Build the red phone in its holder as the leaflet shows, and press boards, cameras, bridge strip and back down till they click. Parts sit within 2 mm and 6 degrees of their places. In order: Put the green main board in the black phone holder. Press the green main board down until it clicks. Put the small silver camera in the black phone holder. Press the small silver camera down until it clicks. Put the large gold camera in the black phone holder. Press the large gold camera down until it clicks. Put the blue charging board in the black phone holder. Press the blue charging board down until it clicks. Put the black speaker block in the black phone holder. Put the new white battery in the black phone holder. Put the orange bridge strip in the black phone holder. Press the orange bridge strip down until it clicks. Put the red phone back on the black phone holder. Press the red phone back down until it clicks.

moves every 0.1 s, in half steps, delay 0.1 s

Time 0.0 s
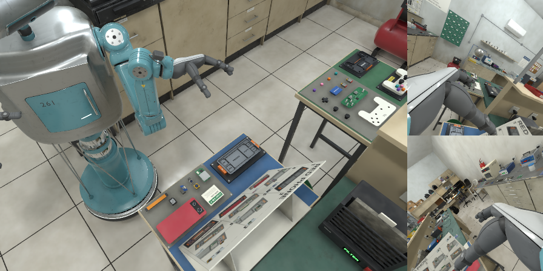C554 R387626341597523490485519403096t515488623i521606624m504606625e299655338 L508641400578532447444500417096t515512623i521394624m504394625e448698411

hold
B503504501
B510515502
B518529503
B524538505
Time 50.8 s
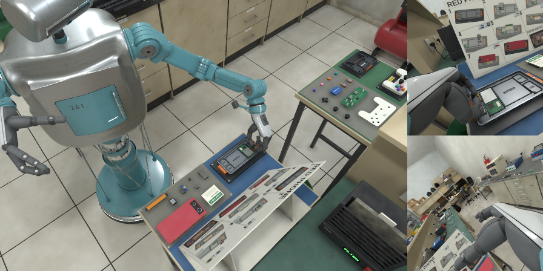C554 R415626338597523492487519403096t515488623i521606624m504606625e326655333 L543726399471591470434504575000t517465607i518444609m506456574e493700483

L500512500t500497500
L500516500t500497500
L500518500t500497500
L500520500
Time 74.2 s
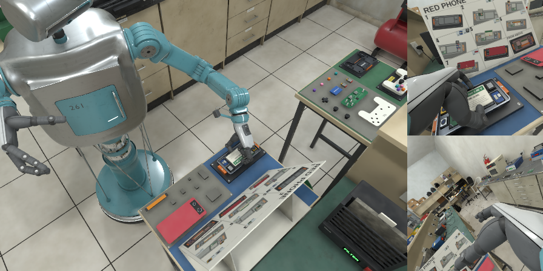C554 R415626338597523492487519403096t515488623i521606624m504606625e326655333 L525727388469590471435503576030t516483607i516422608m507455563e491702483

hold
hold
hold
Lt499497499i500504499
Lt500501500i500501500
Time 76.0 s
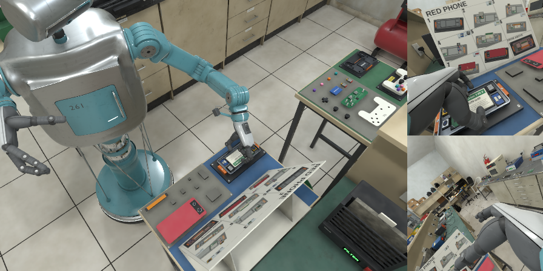C554 R415626338597523492487519403096t515488623i521606624m504606625e326655333 L525724388470590470435503576033t515486608i516421609m507456570e492701483

L490500493501500498500t501494498i500505498m500500502
L473500483502502497500t502489498i501510498
L451500473505502493500t501489499i501510499
L433500463507502490500t501490499i501511500
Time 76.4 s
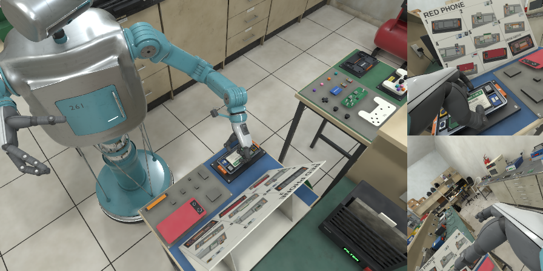C554 R415626338597523492487519403096t515488623i521606624m504606625e326655333 L523724387470591471436503576025t516481607i516426608m507456574e491702482

L419498455508502489500t501493500i501505500
L411498450510504485500i501504500
L408498447512504484500t500499500i500501500
L408498447512504484500t499505499i500504499
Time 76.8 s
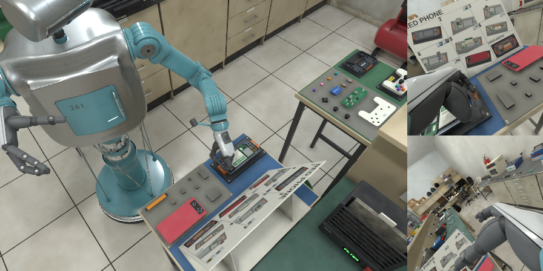C554 R415626338597523492487519403096t515488623i521606624m504606625e326655333 L506724378478595477437504578010t518470607i518435608m507456574e490705475

L406498446512504484500t500502500i500501500
L406498446512504484500t500501500
L408500447512504484500t500497499i500501499m500500499
L408502447510504485500t500498500i500499500m500500501
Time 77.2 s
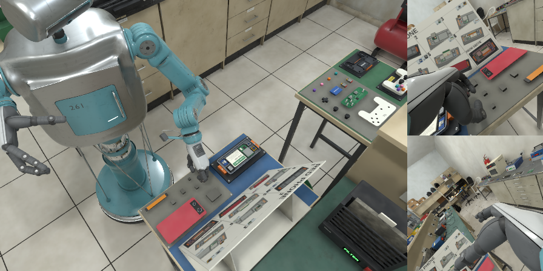C554 R415626338597523492487519403096t515488623i521606624m504606625e326655333 L487724367490599486440505580011t517472606i518437608m507456574e486711458

L412506451509504487500t500499500i500501500
L422512458508504489500t500498499i500503499m500500499
L438516466506502492500t500499500i500501500m499500500
L454518475503502495500i500499501
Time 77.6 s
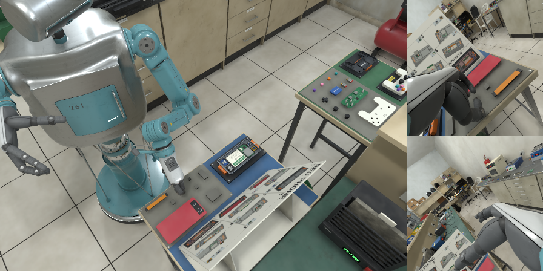C554 R415626338597523492487519403096t515488623i521606624m504606625e326655333 L469725357500600493443506582008t517470606i518438607m507456574e477714441

L472512485t500500501m500500501
L487506494
hold
hold
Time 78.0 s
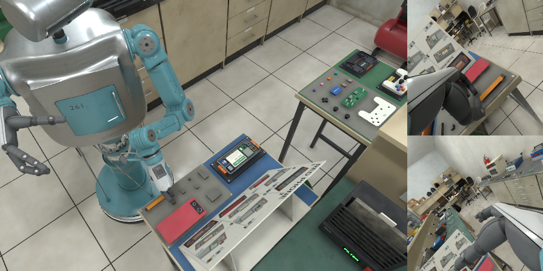C554 R415626338597523492487519403096t515488623i521606624m504606625e326655333 L462728353503600495444506582008t517469606i518437608m506456574e473714436

hold
L476508478
L454518458500498500500
L461518465
L483514486
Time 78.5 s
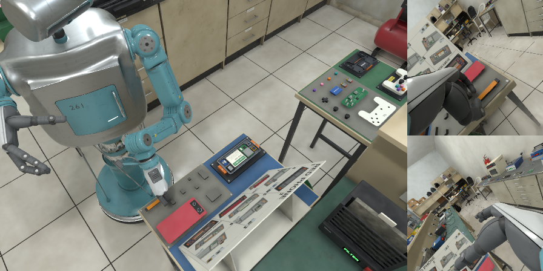C554 R415626338597523492487519403096t515488623i521606624m504606625e326655333 L457730349503600495443506582008t517469606i518437608m506456574e469715432

L497510498
L500508500
L500506500
hold
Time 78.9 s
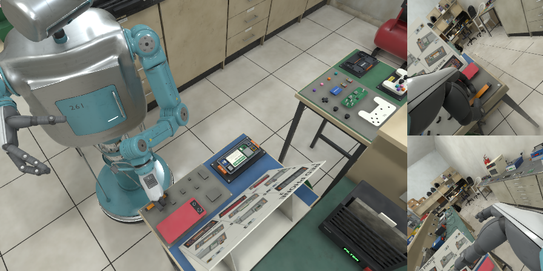C554 R415626338597523492487519403096t515488623i521606624m504606625e326655333 L455732347503600495443506582008t517469606i518437608m506456574e467715431

hold
hold
Lt500495500i500505500
hold
Li500506500
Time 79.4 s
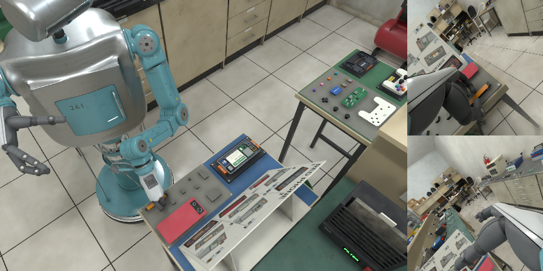C554 R415626338597523492487519403096t515488623i521606624m504606625e326655333 L455733347503600495443506582007t517469607i518438608m506456574e467715432

Li501506500
Lt500502499i500501499
Lt501501499i501502498m500500499
Lt501498498i501502497m500500497
